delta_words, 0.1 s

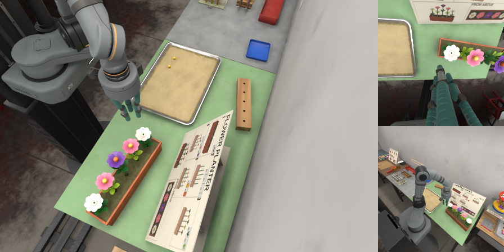R -169 662 406, 0 100 -1, 38 -1 -92, 26. Base. Camera 871, 3 88 48, 100 -3 0

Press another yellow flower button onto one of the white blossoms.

R right 13 down 19 away 51 ccw 2 B500500500
